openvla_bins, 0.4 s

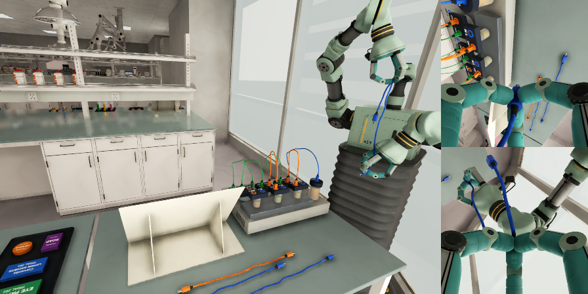R 585 -217 723, 33 94 11, 79 -21 -57, 0, tips 0 -9 133, 6 4 133, -6 3 133. L 533 92 799, -46 69 56, 72 65 -22, 8, tips 0 13 132, 9 -5 131, -12 -5 131. Base. Camera 658, 4 -94 -33

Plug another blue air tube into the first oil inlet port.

128 128 128 128 128 128 23 128 128 128 128 128 128 128 128 128 128 128 128 128 128 128 0 128 128 128 128 128 128 128 128 128 127 127 128
